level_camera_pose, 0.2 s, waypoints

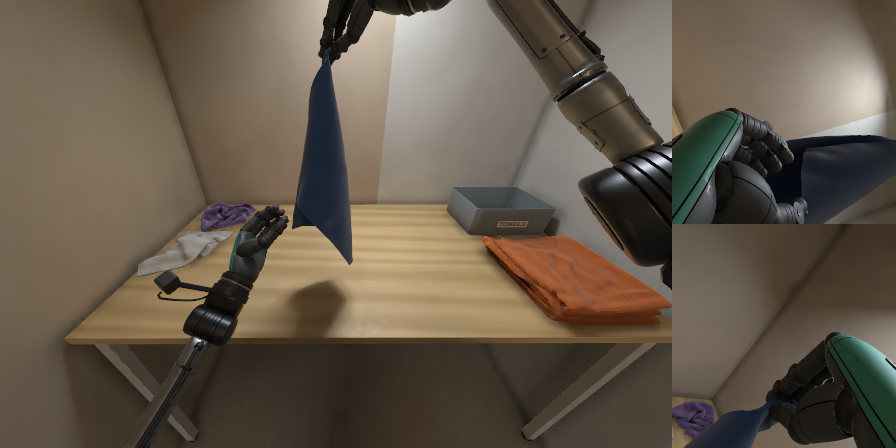R -13 -55 494, -52 76 38, -62 -65 45, 0, tips 16 43 123, 22 51 126, 5 47 125, -13 47 122, -28 49 109. L -117 223 398, 75 -54 37, 45 1 -89, 35, tips 15 -22 124, 21 -72 125, 4 -72 126, -13 -72 121, -28 -74 109. Base. Head 0 24. Camera 523, 0 52 86, 100 0 0
R497486374448576538438435545000t500500500i500500500m500500500r500500500l500500500 L471556349575446537545501411035t500500500i500500500m500500500r500500500l500500500 B500500500 E500500

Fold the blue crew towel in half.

Rt506539476i495473486m500489494l500501500
